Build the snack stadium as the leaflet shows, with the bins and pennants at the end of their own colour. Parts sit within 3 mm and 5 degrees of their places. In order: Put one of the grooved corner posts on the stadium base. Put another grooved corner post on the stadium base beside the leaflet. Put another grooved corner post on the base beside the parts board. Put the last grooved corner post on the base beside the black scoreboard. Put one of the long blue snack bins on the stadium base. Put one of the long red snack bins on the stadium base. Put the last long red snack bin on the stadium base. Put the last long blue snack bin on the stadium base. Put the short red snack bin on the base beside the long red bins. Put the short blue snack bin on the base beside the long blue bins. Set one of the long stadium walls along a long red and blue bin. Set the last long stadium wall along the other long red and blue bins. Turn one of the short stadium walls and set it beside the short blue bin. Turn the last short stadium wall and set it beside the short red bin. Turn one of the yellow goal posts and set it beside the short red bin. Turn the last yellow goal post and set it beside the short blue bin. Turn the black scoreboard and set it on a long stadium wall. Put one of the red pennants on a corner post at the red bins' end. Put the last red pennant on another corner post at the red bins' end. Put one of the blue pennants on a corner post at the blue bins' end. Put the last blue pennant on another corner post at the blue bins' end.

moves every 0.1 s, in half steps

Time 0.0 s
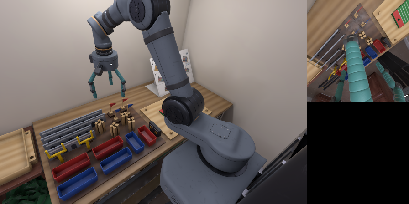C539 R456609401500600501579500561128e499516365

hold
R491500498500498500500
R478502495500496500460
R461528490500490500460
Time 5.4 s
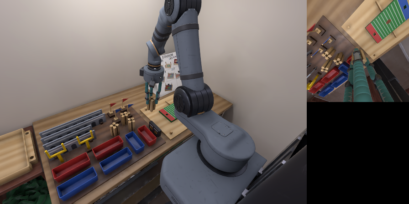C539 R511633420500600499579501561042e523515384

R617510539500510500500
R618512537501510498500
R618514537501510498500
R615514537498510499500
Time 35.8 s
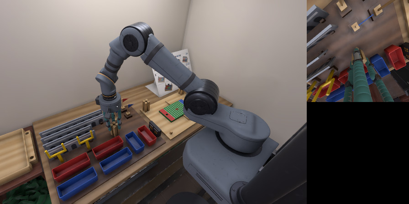C539 R457657392500600500569500573042e491539377

R523426501500502500500
R548416502500504500500
R580432505498508499500
R607458507498512499500
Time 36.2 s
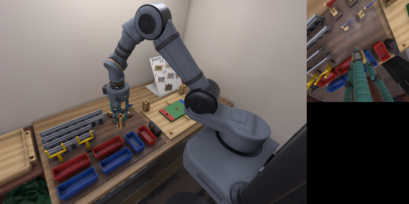C539 R470642392499600500572501570042e503525375

R618478509498516499500
R621486508498518496500
R623490507498520496500
R615494506498520496500
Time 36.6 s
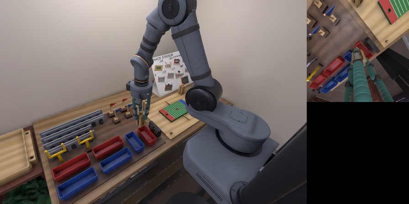C539 R496639394499600500581501559042e519515377

R581498503500514497500
R543500502500508497500
R523502501
R520502501500504497500
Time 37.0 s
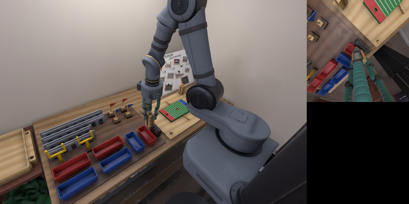C539 R506639394500600500584500554042e526512379

R521500502
R521498502500504500500
R521498502
R519500506500504500500e521498515
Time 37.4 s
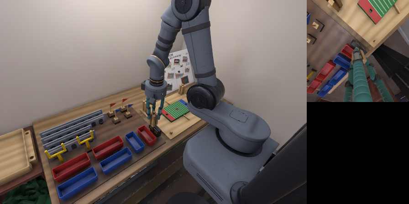C539 R511638395500600500585500552042e528511379

R521500502e532500522
R524500502498504499500e534500518
R526500501e534500516
R537502500499506502500e545500518
